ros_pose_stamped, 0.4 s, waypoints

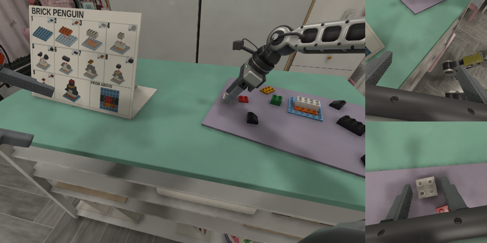R 505 -375 37, 33 37 -87, 75 -66 0, 49. L 414 99 181, -8 -78 -62, -99 16 -7, 110. Base. Camera 117 -34 354, 68 -30 -67, -40 -92 0
right_pose: {position: {x: 0.5046, y: -0.3755, z: 0.0367}, orientation: {x: -0.882, y: -0.395, z: -0.234, w: 0.106}}
right_gripper: {position: 0.0494}
left_pose: {position: {x: 0.4136, y: 0.0995, z: 0.1811}, orientation: {x: 0.572, y: -0.693, z: 0.308, w: 0.312}}
left_gripper: {position: 0.1100}
base: {forward: 0.0000, left: 0.0000, turn_left: 0.000}

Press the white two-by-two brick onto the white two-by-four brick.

right_pose: {position: {x: 0.5046, y: -0.3755, z: 0.0297}, orientation: {x: -0.882, y: -0.395, z: -0.235, w: 0.105}}
left_pose: {position: {x: 0.4134, y: 0.0996, z: 0.1812}, orientation: {x: 0.572, y: -0.693, z: 0.308, w: 0.312}}
base: {forward: 0.0000, left: 0.0000, turn_left: 0.001}
